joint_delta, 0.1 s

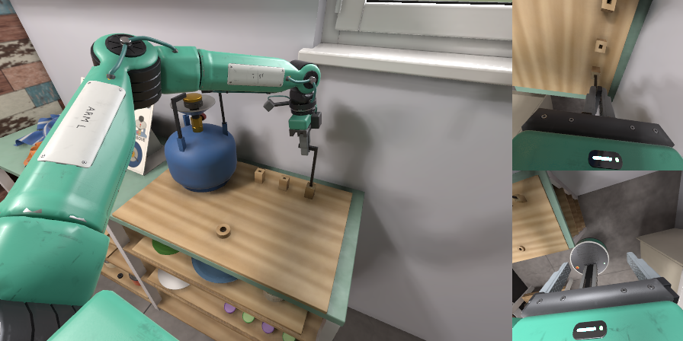R joints 145 41 -114 101 -48 98 -126, 488 -209 435, 0 0 -100, 0 -100 0, 110. L joints 112 31 -118 75 -61 72 -50, 715 196 186, 5 -17 -98, 100 6 4, 8. Torso joints 565. Base. Head 29 38. Camera 131 41 569, 69 38 -62, 48 -88 0

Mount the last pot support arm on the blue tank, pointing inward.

L529515504510503522531492 B500500500
